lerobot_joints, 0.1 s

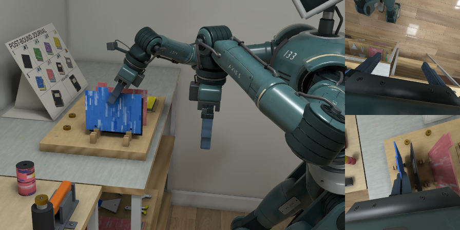R joints 80 1 -64 69 -135 93 56, 609 31 157, 49 2 -87, 2 -100 -1, 2. L joints 103 77 -78 127 109 -107 54, 320 305 201, -1 -2 -100, 0 100 -2, 110. Torso joints 354. Base. Camera 315 1182 586, 9 -92 -37, -99 -12 5
{"right_j1.pos": 79.8, "right_j2.pos": 1.0, "right_j3.pos": -63.8, "right_j4.pos": 68.8, "right_j5.pos": -134.9, "right_j6.pos": 93.4, "right_j7.pos": 55.8, "right_grip.pos": 2, "left_j1.pos": 102.6, "left_j2.pos": 76.7, "left_j3.pos": -77.7, "left_j4.pos": 127.1, "left_j5.pos": 108.7, "left_j6.pos": -106.9, "left_j7.pos": 53.6, "left_grip.pos": 100, "t1.pos": 354.0, "forward.pos": 0.0, "left.pos": 0.0, "turn_left.pos": 0.0}

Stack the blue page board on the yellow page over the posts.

{"right_j1.pos": 83.7, "right_j2.pos": 2.4, "right_j3.pos": -59.5, "right_j4.pos": 69.6, "right_j5.pos": -131.2, "right_j6.pos": 95.2, "right_j7.pos": 55.1, "right_grip.pos": 0, "left_j1.pos": 102.6, "left_j2.pos": 76.7, "left_j3.pos": -77.7, "left_j4.pos": 127.1, "left_j5.pos": 108.7, "left_j6.pos": -106.9, "left_j7.pos": 53.7, "left_grip.pos": 100, "t1.pos": 354.0, "forward.pos": 0.1, "left.pos": 0.0, "turn_left.pos": 0.0}
